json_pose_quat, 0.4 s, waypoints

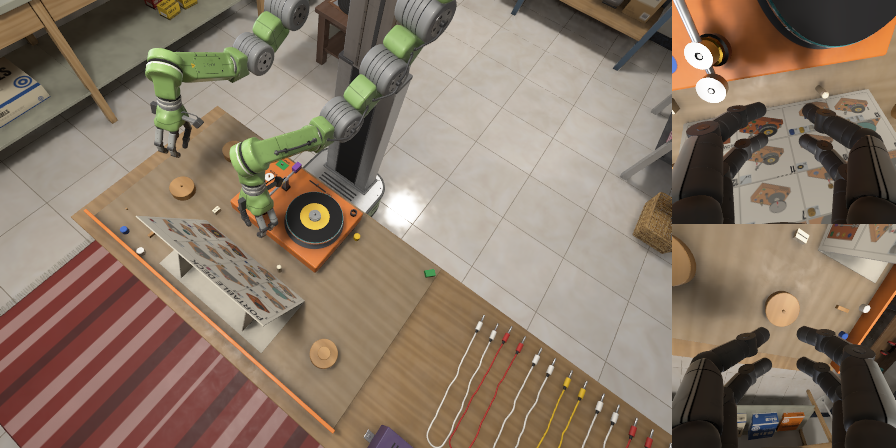R 655 -199 208, 25 0 -97, 89 39 24, 26, tips 18 -22 147, 18 21 147, -18 21 147, -18 -22 147. L 666 141 161, 17 15 -97, 13 98 17, 35, tips 19 26 147, 18 -26 147, -18 -25 147, -18 25 146. Base. Camera 931 517 1114, -39 -20 -90, -62 78 10
{"right": {"position": [0.655, -0.199, 0.208], "rotation": [0.106, 0.549, 0.826, 0.072], "gripper": 0.026, "thumb": [0.018, -0.022, 0.147], "index": [0.018, 0.021, 0.147], "middle": [-0.018, 0.021, 0.147], "ring": [-0.018, -0.022, 0.147]}, "left": {"position": [0.666, 0.141, 0.161], "rotation": [0.082, 0.072, 0.991, 0.082], "gripper": 0.035, "thumb": [0.019, 0.026, 0.147], "index": [0.018, -0.026, 0.147], "middle": [-0.018, -0.025, 0.147], "ring": [-0.018, 0.025, 0.146]}, "base": [0.000, 0.000, 0.000]}

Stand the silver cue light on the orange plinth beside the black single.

{"left": {"position": [0.689, 0.197, 0.141], "rotation": [0.174, -0.128, 0.970, 0.115], "thumb": [0.019, 0.026, 0.146]}}
